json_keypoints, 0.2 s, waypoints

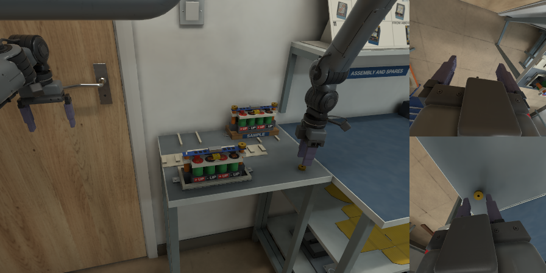R 216 -606 50, 0 1 -100, 94 -33 0, 38. L 418 146 174, 0 0 -100, 0 -100 0, 94. Base. Camera -325 -77 507, 83 -27 -49, -30 -95 2
{"right": {"points": [215.9, -607.5, 169.5, 188.2, -596.7, 49.6, 243.2, -616.2, 49.4]}, "left": {"points": [418.3, 145.7, 293.5, 418.3, 88.7, 173.5, 418.4, 202.7, 173.5]}, "base": [0.0, 0.0, 0.000]}

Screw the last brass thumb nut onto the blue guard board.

{"right": {"points": [217.8, -607.1, 167.2, 189.4, -597.6, 47.4, 244.6, -616.5, 47.1]}, "left": {"points": [418.4, 146.0, 293.7, 418.4, 89.0, 173.7, 418.5, 203.0, 173.7]}, "base": [-0.2, -0.2, 0.000]}
